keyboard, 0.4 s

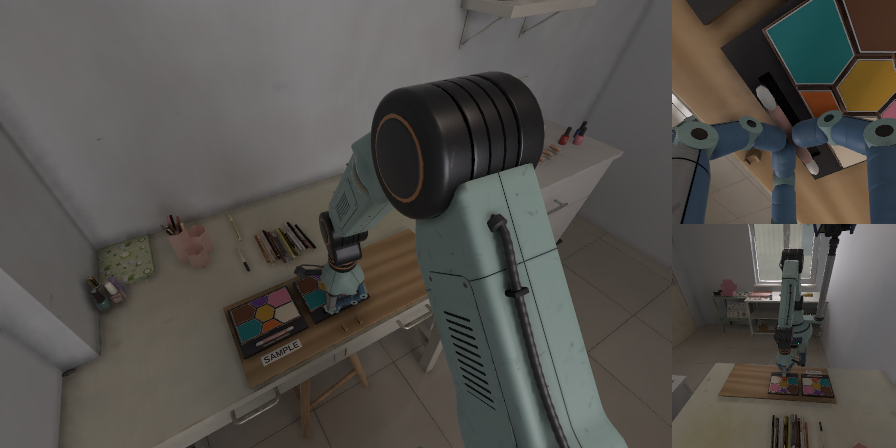R 13 660 427, 0 100 0, 52 0 86, 5, tips 0 -7 133, 14 8 133, -7 4 134. Base. Camera 1447, 0 68 73, 100 0 0

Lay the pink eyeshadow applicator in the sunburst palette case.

> f4 w2 q1 x5
